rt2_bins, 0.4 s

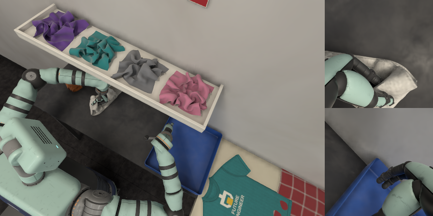R 556 -338 907, 9 1 -100, 100 0 9, 68, tips 12 -1 105, 18 79 105, 3 79 105. L 530 100 850, -58 54 -61, -45 41 79, 6, tips 12 -26 106, 18 -44 106, 3 -44 106. Base. Camera 238 -366 1776, 45 11 -89, 45 -88 12

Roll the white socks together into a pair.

0 128 128 128 128 128 128 41 128 128 128 128 128 128 128 128 128 105 154 124 130 130 115 255 128 128 128 128 128 128 128 128 128 128 128 128
